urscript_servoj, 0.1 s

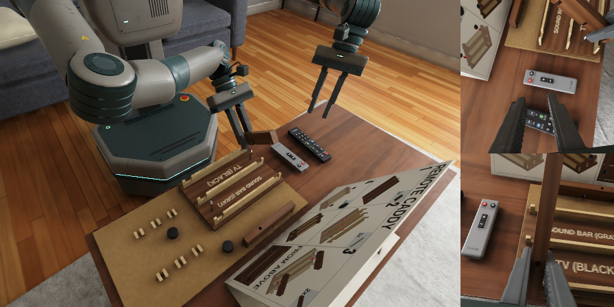R joints 78 5 -106 116 -145 97 115, 549 70 507, 64 1 -77, 0 -100 0, 18. L joints 72 55 -71 103 -89 73 -26, 632 258 592, 15 -40 -91, -94 -35 -1, 32. Torso joints 358. Camera 915 -307 1014, -52 44 -73, 62 79 3
servoj([1.3647, 0.0880, -1.8557, 2.0256, -2.5286, 1.6934, 2.0100]) # right
rq_move(220) # right
servoj([1.2556, 0.9634, -1.2412, 1.7895, -1.5535, 1.2725, -0.4483]) # left
rq_move(191) # left
set_torso([0.358])

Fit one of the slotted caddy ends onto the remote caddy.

servoj([1.3746, 0.0955, -1.8289, 2.0254, -2.4835, 1.6835, 1.9913]) # right
rq_move(255) # right
servoj([1.2559, 0.9630, -1.2414, 1.7893, -1.5536, 1.2734, -0.4478]) # left
